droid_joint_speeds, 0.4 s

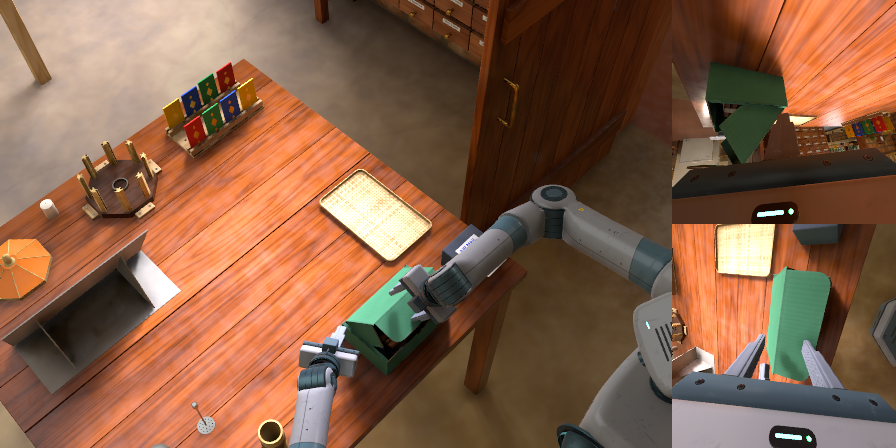R joints 71 10 -80 107 46 -101 -4, 607 54 218, 45 1 -89, -89 -3 -45, 69. L joints 67 53 -93 97 90 -20 -22, 692 189 130, 46 -64 -62, 82 57 2, 0. Torso joints 808. Base. Camera 14 688 1848, 45 -34 -83, -67 -74 -6

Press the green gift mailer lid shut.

[0.00, 0.00, 0.00, 0.00, 0.00, 0.00, 0.00, 0.46, -0.13, -0.63, 0.51, -1.11, 0.76, -1.13, -1.51, 1.00, 0.000, 0.000, 0.000, 0.000]
